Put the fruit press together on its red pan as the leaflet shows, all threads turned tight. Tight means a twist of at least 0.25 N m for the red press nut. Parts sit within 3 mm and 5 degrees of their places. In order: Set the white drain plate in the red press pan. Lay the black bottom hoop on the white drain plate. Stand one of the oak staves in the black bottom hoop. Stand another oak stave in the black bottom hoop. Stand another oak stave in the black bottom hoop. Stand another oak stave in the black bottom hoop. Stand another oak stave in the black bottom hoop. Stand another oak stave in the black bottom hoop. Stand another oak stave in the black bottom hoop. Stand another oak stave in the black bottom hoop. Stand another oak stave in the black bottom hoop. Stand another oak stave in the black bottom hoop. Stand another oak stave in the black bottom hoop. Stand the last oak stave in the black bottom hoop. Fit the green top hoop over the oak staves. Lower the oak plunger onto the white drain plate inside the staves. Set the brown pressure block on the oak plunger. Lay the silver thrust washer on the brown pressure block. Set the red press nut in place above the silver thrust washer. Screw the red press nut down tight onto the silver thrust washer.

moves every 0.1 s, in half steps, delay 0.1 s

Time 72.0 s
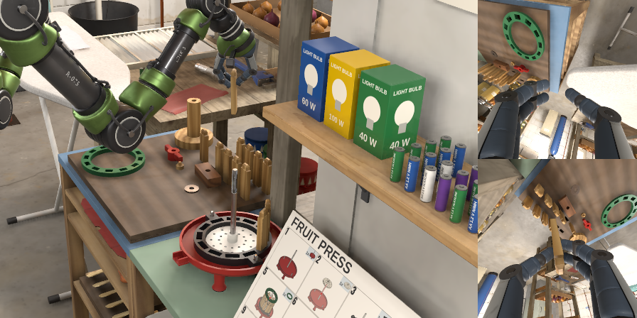C527 R503659664499593536401495512006t500489644i512512646m488512645e439664603 L386684747552585497455531583024t500521646i512480647m488480647e350681665

R514476361499524502500
R514476361499526502500
R514476361499526502500
R515474362500526500500
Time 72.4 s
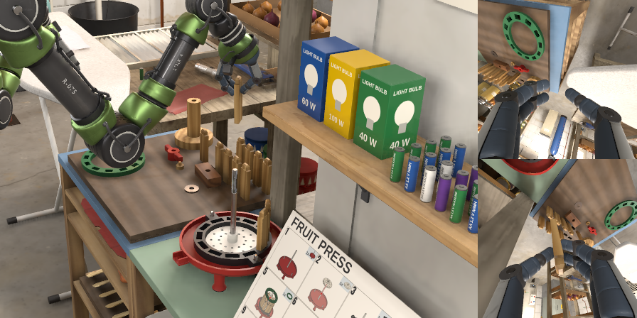C527 R505655641504593536404494527006t500489644i512512646m488512645e439667594 L386684747552585497455531583024t500521646i512480647m488480647e350681665

R515474362500526497500
R512474362499524494500
R511474364500524490500t500519491m500483492
R511474364500524487500
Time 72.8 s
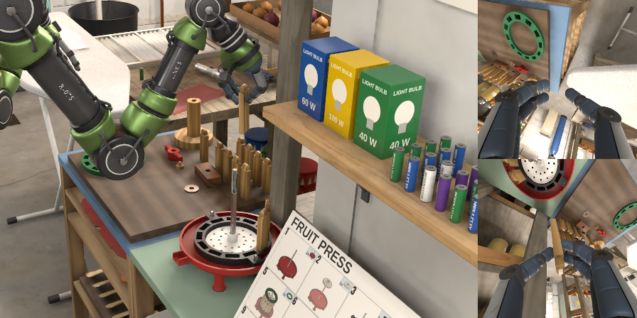C527 R508650618512593535409496540006t500489644i512512646m488512645e441669585 L386684747552585497455531583024t500521646i512480647m488480647e350681665

R511474364500526487500
R511476364499526489500
R511486364498528493500
R510502371498530499500
